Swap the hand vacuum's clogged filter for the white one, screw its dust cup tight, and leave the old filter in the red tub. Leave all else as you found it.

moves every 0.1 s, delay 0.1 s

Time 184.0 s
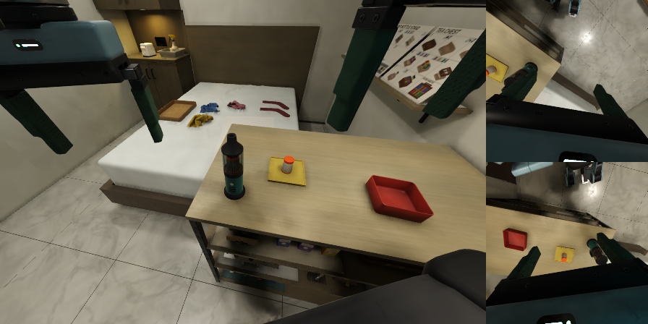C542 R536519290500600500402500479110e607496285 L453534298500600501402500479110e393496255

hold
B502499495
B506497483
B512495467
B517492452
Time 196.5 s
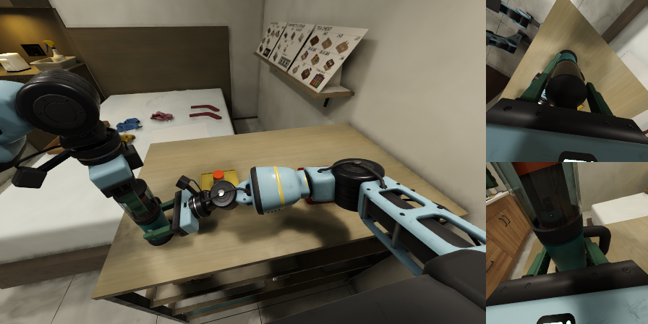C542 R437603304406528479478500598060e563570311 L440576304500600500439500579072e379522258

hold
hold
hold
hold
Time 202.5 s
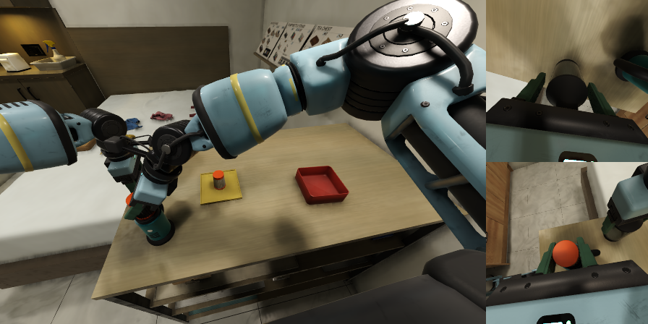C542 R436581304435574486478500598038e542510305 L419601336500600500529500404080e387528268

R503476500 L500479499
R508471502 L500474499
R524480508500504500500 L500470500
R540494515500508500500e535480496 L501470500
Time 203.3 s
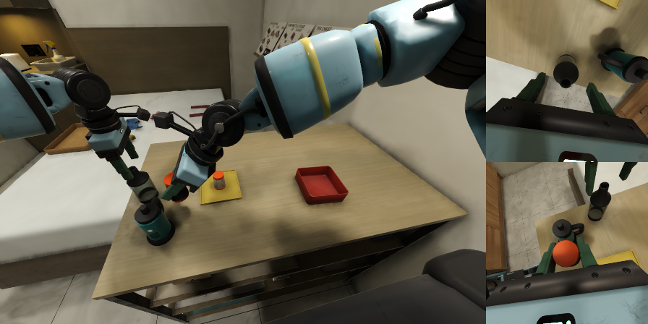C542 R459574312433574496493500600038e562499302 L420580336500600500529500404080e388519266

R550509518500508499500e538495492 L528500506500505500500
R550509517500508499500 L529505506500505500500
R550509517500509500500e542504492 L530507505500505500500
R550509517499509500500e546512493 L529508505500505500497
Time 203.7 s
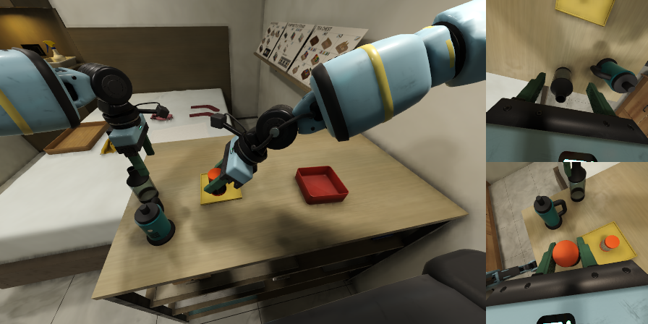C542 R481577319433574504506500600038e580497299 L432580338500600500521500402080e395518270

R550509518500509499500e548518492 L529508505500505500500
R550509518500509499500e550523489 L529507505500505500500
R549509517500509500500e551529487 L529507505500505500500e521502510
R550509517500508500500e552535483 L529507505500505500500
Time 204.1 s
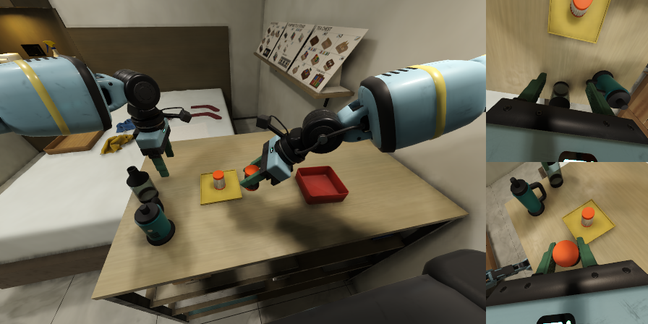C542 R503581326434574513520500598038e601504294 L445583340500600500514500401077e402520276

R551509517500508500500e549541480 L529507506500505500500
R550509517500509500500e544543477 L529508505500504500500
R550509518500510500500e539543474 L529507505500504500500
R550509518500509499500e534540472 L529507505500505500500
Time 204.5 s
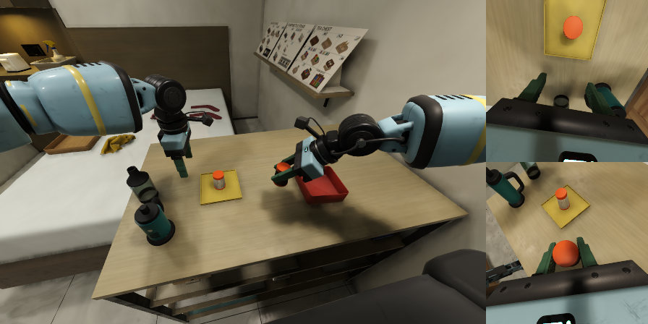C542 R528586335436574523534500594038e627527283 L459587343500600500506500400077e415522282

R551509518500509499500e527533472 L529507506501505500500
R551509518500509500500 L529507505501505500497
R549508517500508500500 L528507505500505500500
R545507515500508500500 L525507504500504500500
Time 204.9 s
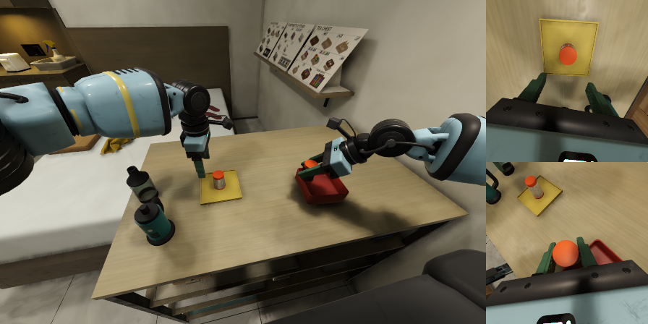C542 R551590342440574531546500589038e637538270 L472590345499600500498500400074e425525285

R533506511500506500500 L519505503500503500500
R521504507500504500500 L512503502500502499500
R509502504 L505501502
R502500502
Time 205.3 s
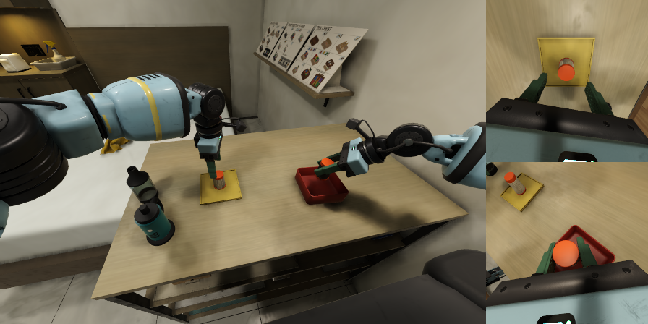C542 R561592345442574534552501586038e639541266 L478592346500600500495500400074e430527286

L500500500
hold
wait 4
R499500499
hold
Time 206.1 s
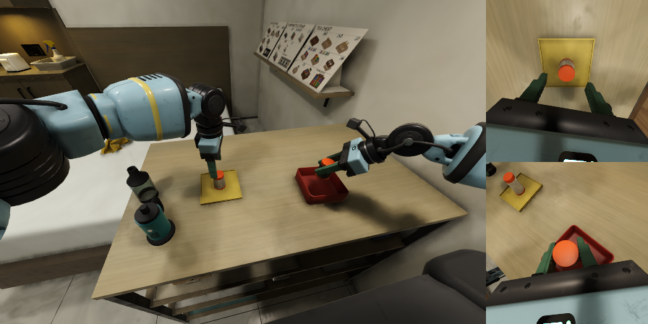C542 R561591345442574534552500586038e639541266 L478592346500600500495500400074e430528286

R500500500
hold
hold
R503506502 L500507500
R505513503 L501516501500501500492
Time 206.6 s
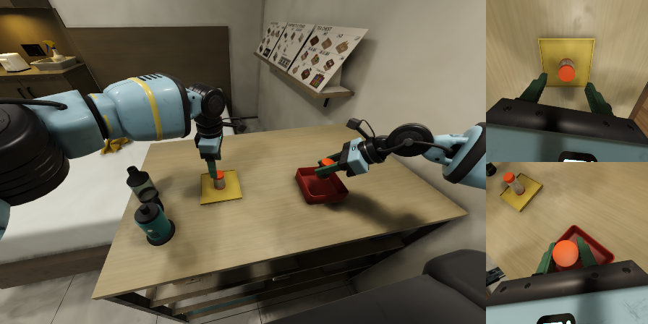C542 R561592346442574534552500586038e639541266 L478593346500600500496500400074e430528287

R504522503 L501524501e504510503
R503527503 L501528501500500501491
R502529502 L500529500
R501527500 L500527499500500500496
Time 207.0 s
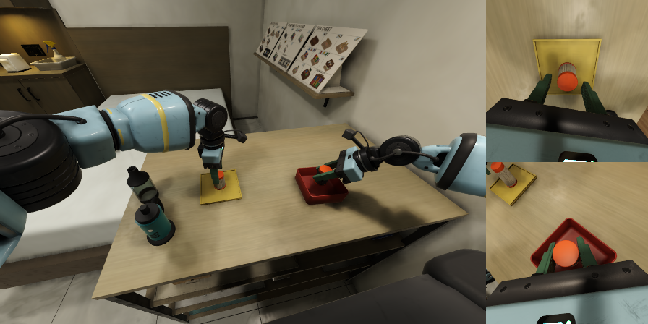C542 R563604347442574534552501586038e638542268 L478604346499600500495500400058e432534288

R500520500 L500519500
R500513500 L500512500
R500506500 L500506500
L500502500
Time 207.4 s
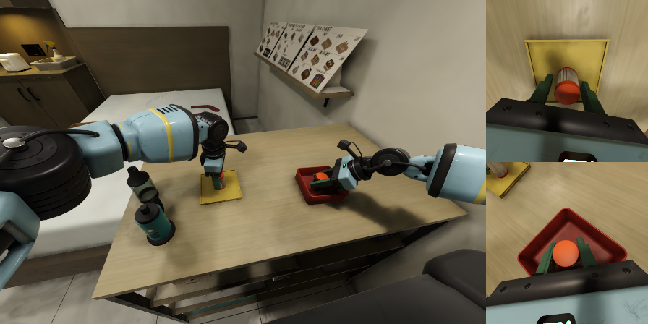C542 R563610347442574534552500586038e638543269 L478610346500600500495500400054e432537288

hold
R501501499500500500518 L500499500500500500470
hold
L500500500
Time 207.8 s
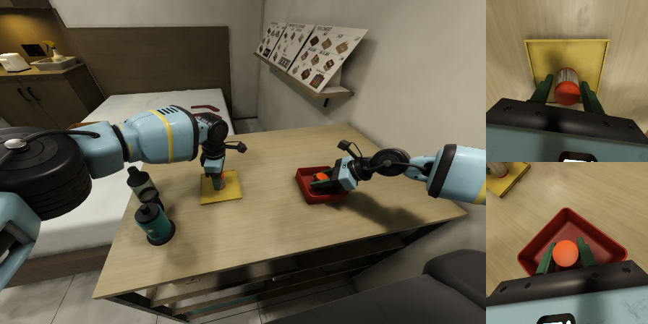C542 R563610347442574535552500586052e638543269 L478610346500600500495500400040e432538288

hold
hold
hold
R500491500 L500496500
R499481500 L500491500
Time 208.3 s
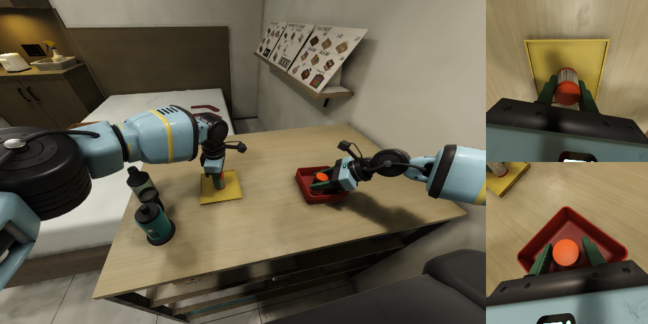C542 R563610347442574534552500586056e638543269 L478610346500600500495500400039e432538288

R494468498 L499484500
R487461495500498501505 L498479499
R471472490501494504500 L495476497e492483496
R455489485501491507504 L492478496e490483496
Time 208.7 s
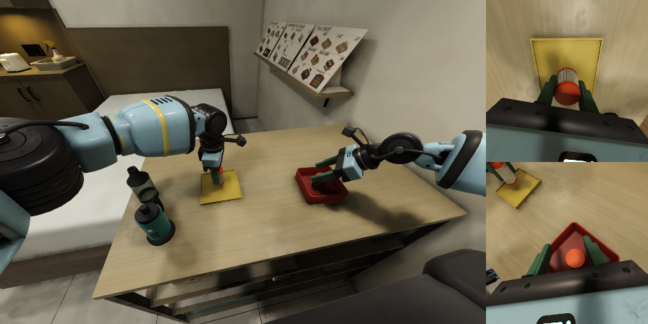C542 R556595344439572533548501588061e638541268 L477601346500600500495500400039e430532287

R448498482501489508500 L489480495e486486495
R448500482501489508503 L487481493e484485494
R449500482501490508500 L484483492
R450500481501490508504 L483484492
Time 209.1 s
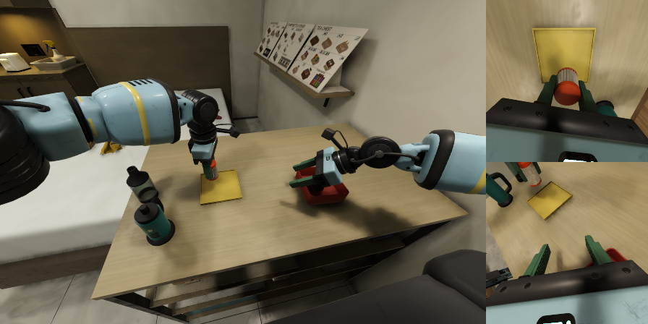C542 R534594337427564523534504594068e633540277 L471593343500600500495500400039e423525285

R449499481502489509500e482500525 L483484492
R449499481502489509504 L483485491
R450500481501490508500 L483486491
R450501481501490508504 L483486491
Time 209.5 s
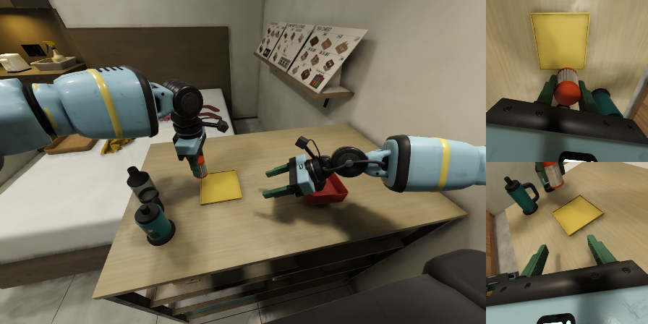C542 R514595330418555513519505598076e626541286 L465588340500600500495500400039e417522282

R450499482501490508500 L483484491
R451499482501490508504 L483485491
R451499481501490508500 L483485492
R451500481502490508503 L483485491
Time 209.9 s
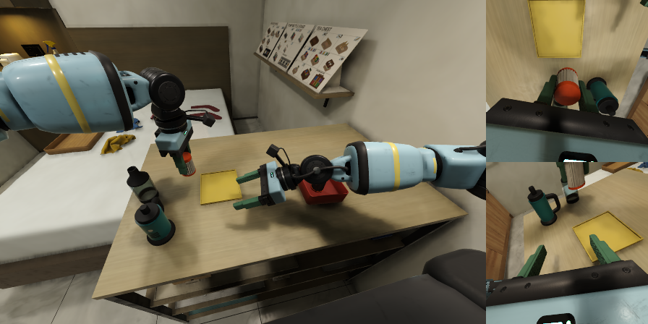C542 R489594321410544499501505600084e610550300 L457580335500600500495500400039e407517277

R451499481502490508500 L483484491
R451499481501490508504e462528516 L483485491
R453500482501490508500e461529512 L484486492e488491489
R457500484501491507500e463529508 L485487492e489491489
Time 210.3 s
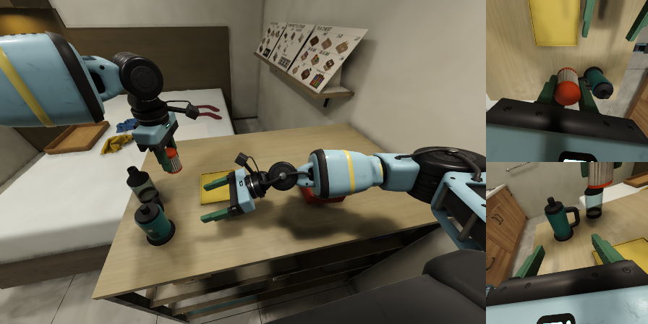C542 R468594312407533485485502599091e594561307 L449573331500600500495500400039e401514272

R468499488501494506500 L489489494
R480500492501496504500 L493494496
R491499497
hold
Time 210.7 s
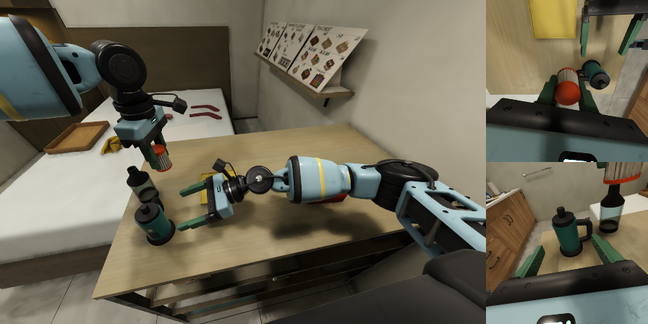C542 R458594309406528479478500598091e585569308 L446570330500600500495500400039e398512270

L500500500
hold
R500500500
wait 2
R493505498500500500495 L498501491500502500500
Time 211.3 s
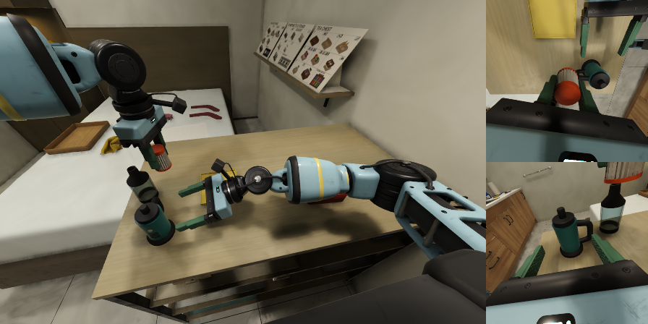C542 R458594309406528479479500598091e585569308 L446570330500600500495500400039e398512270

R484511496500500500485 L496503480500504500500
R474516493 L492505466500507500500
R467518492499500500500 L490507456499510499500e471498475
R466515492 L491510458499510499500
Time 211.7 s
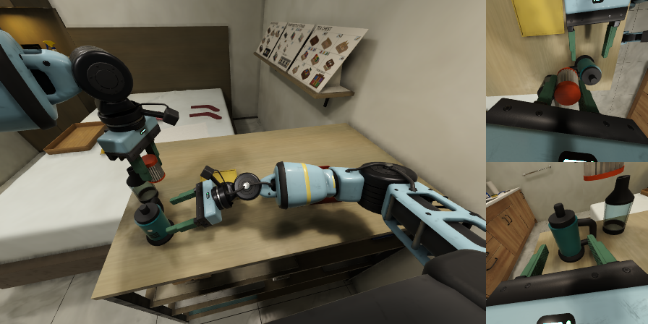C542 R447600306406527479478500598076e575573309 L443572316500600500485500401039e388511262

R469510493500500500497 L493512465499508500500
R478506495 L495511476500505500500
R486503497 L497507486500503500500
R494501499 L499503493
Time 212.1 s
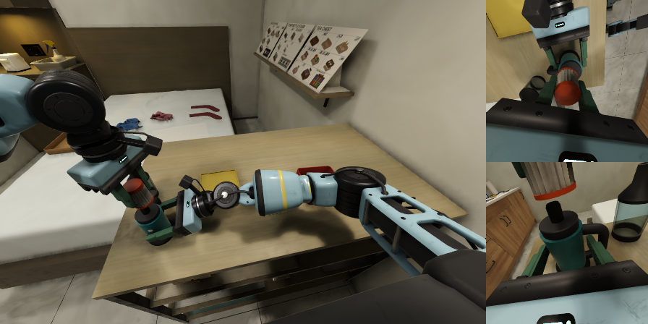C542 R437603304406527479478500598073e566575309 L440576305500600501477501403039e382513257

L500502498499501500500
hold
R500500500500500500474
L500499500
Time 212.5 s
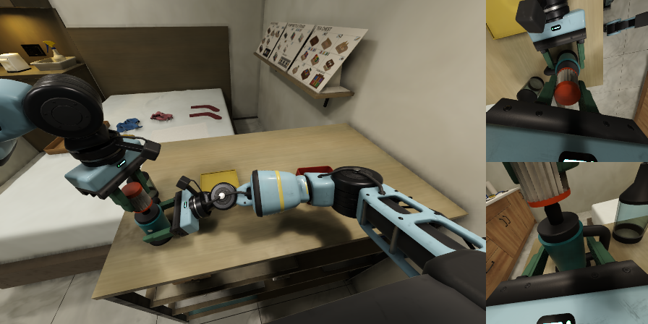C542 R436603304406527479478500598066e564575309 L440577304500600500475500403039e381513256

hold
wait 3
L500501500
L499503499
L499504499
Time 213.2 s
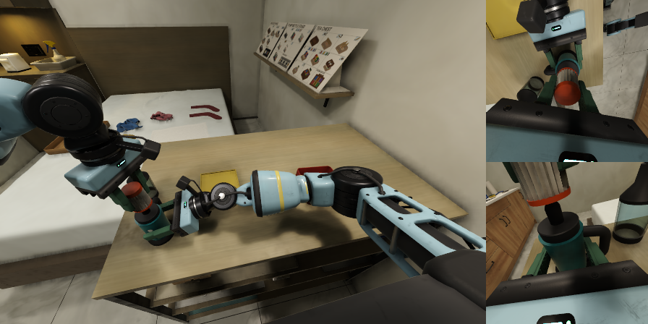C542 R436603304406527479478500598060e564575309 L440577304500600500475500403039e381514256

L500505499
L500505500
L500505500
L500505500
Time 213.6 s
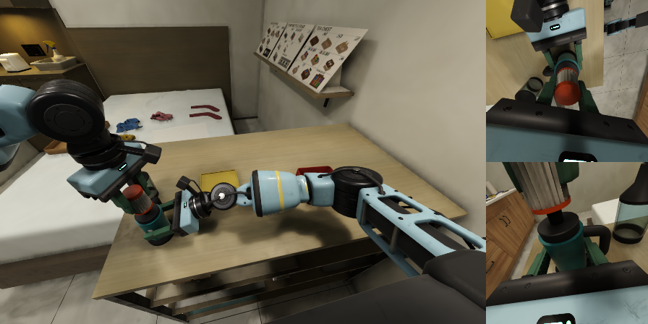C542 R436603304406527479478500598060e564575309 L440579304500600500475500403039e381514256

L500506500
L500506500
L500505500
L500505500
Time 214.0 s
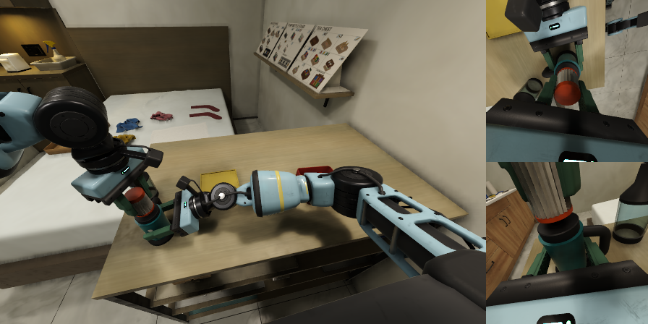C542 R436603304406527479478500598060e564575309 L440582304500600500475500403039e381516257

L500505500
L500504500
L500503500
hold
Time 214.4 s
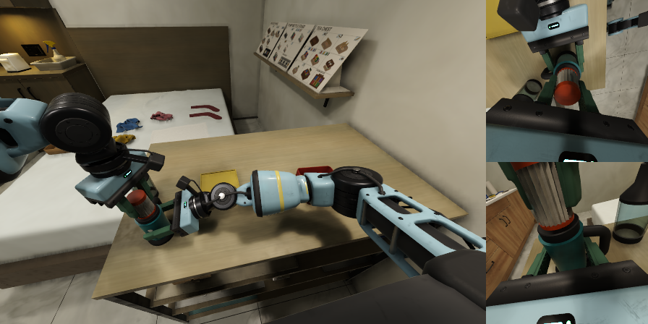C542 R436603304406527479478500598060e564575309 L440584304500600500475500403039e381517257

hold
L500501500500500500519
hold
hold
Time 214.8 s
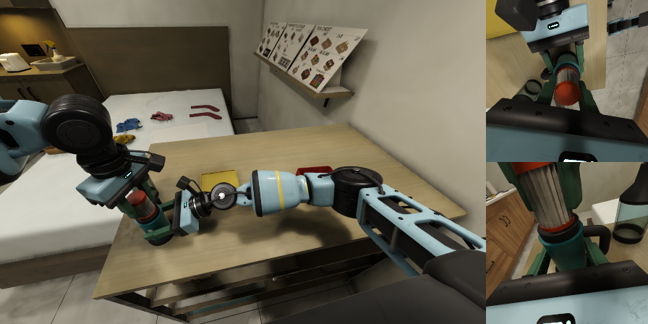C542 R436603304406527479478500598060e564575309 L440584304500600500475500403054e381517257

hold
L500498500
L500490500
L500480501e502489496
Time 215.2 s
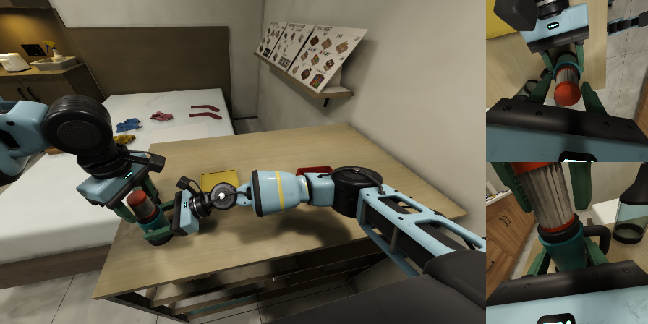C542 R436603304406527479478500598060e564575309 L440584304500600500475500403058e381517257

L499468502500500500503e503484494
L497462504500499500507e503485494
L492470511500493500500e503490497
L486485520500487500503e504495501
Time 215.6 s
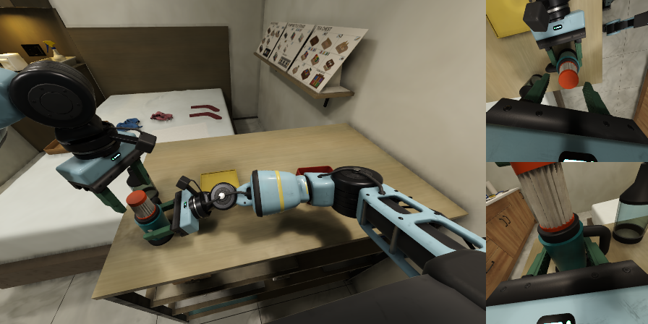C542 R436603304406527479478500598060e564575309 L439571305500600500476500403065e381511255

L480498528500486500500
L477506532500486501505
L480509529500485501500
L483510524500483500505
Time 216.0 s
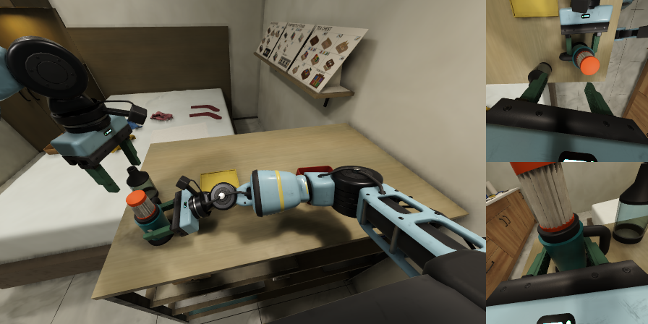C542 R436603304406527479478500598060e564574309 L431569318500600500499500400073e384512258

L484510523501482500500
L483512524501481500505e507504510
L483512525501482500500
L483512524500483501500
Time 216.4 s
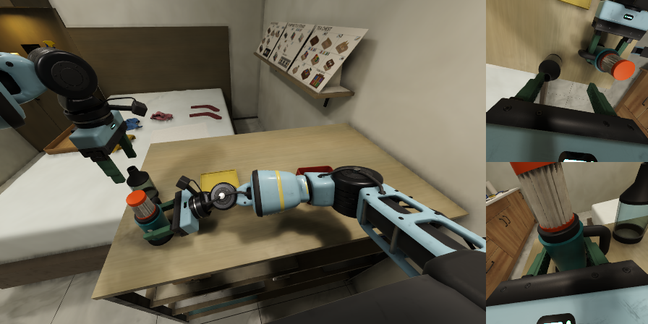C542 R436603304406527479478500598060e564574309 L424573327500600500523500403083e386514261

L486511519500487501500
L491507512501493500500
L496503506501497500500
hold
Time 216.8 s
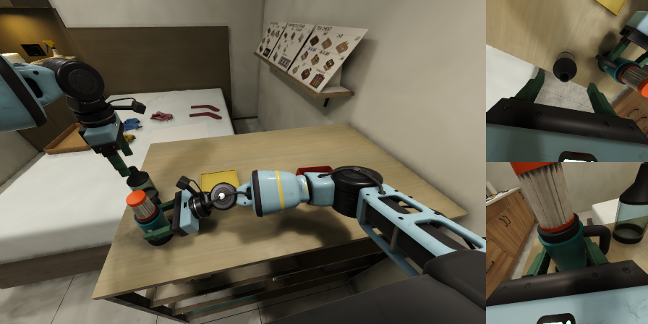C542 R436603304406527479478500598060e564574309 L419577335500600500541500409083e388517265

hold
hold
hold
L500507500
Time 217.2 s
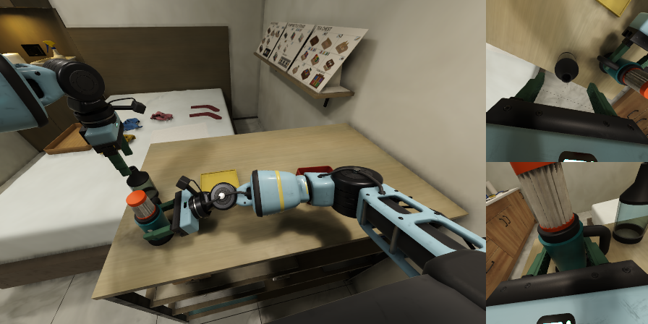C542 R436603304406527479478500598060e564575309 L418578336500600500542500409083e389517265

L499515500
L499523500
L499528501500500500496
L499530500e499509502
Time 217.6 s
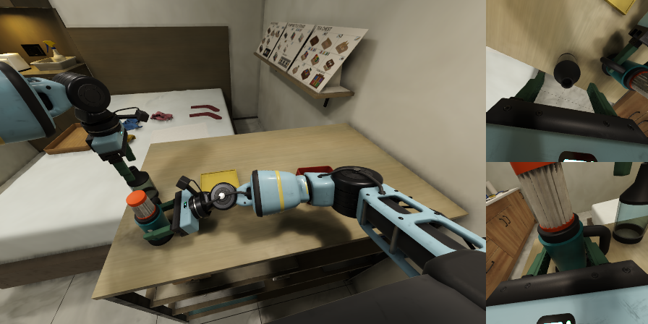C542 R436603304406527479478500598060e564575309 L418587336500600500542500409083e388522266

L500529500500500500492e500509503
L500527500
L500526500
L500519500
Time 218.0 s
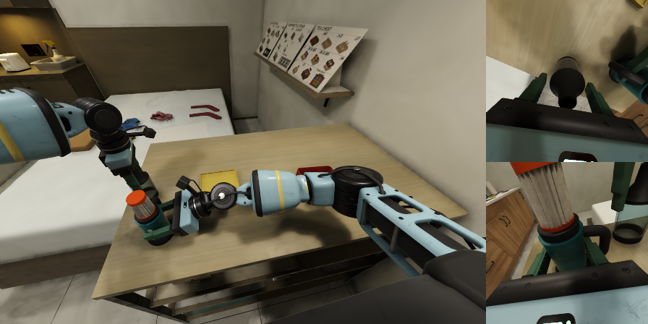C542 R436603304406527479478500598060e564574309 L418599336500600500542500409075e388526268

L500512500
L500505500
hold
hold
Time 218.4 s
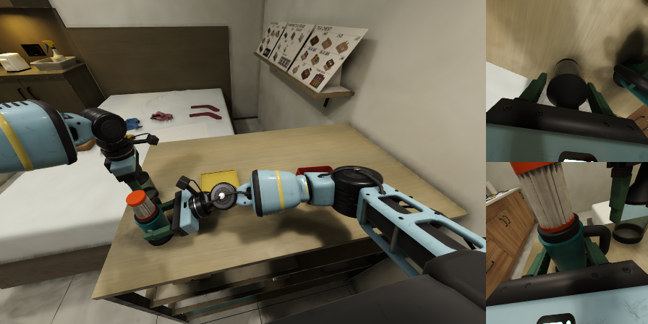C542 R436603304406527479478500598060e564574309 L418602336500600500542500409075e388528268

L500500500500500500473
hold
hold
hold
hold
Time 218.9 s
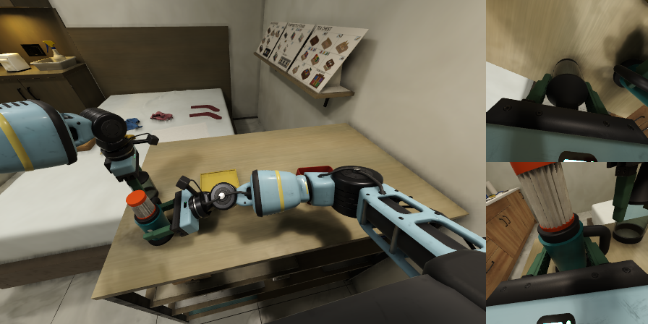C542 R436603304406527479478500598060e564574309 L418602336500600500542500409061e388528268

hold
L500491500
L501481499
L504467495
L507457490500502500500e498476490
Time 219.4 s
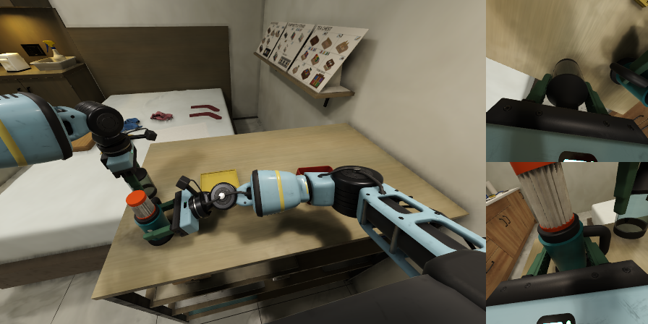C542 R436603304406527479478500598060e564574309 L419594335500600500542500409061e387524266

L511453485500504500500e498472487
L514455481500504500500
L515457479499504500500
L515455479499505500500
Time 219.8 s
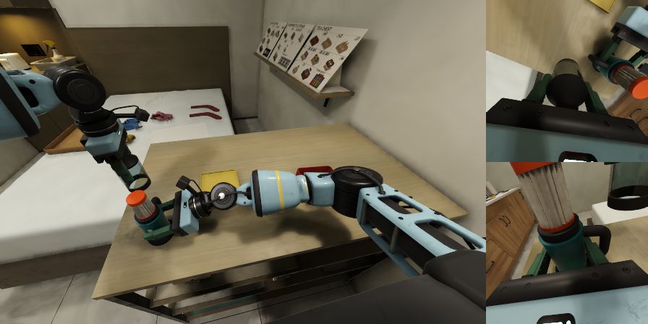C542 R436603304406527479478500598060e564574309 L424574327500600501536501407061e386514261

L516456478499505499500
L517457477500505499500e502477487
L518460475500505500500
L521465473500505500500
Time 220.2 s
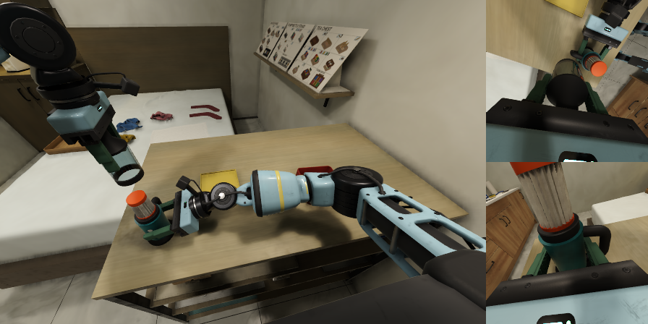C542 R436603304406527479478500598060e564575309 L430558318500600501530501405061e386507256

L522480470499504500500
L522496469499504500500
L516513478
L509523489
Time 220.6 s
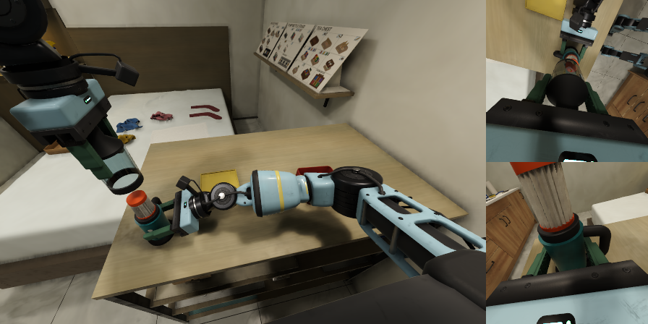C542 R436603304406527479478500598060e564575309 L439552306500600500523501403061e385501252

L503530496e496509503
L500531499e496509503
L499530500e497509504
L500527501
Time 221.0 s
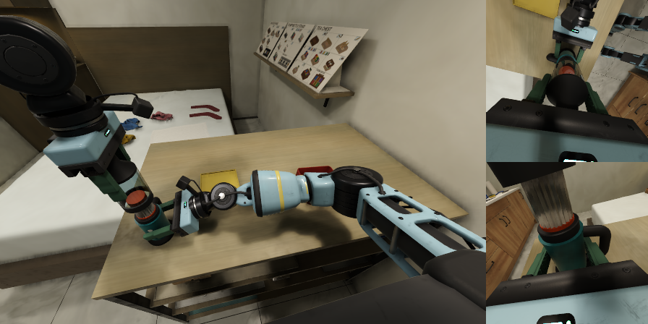C542 R436603304406527479478500598060e564575309 L441564304500600500524500403061e384505253

L500521500
L500513500
L500506500
hold
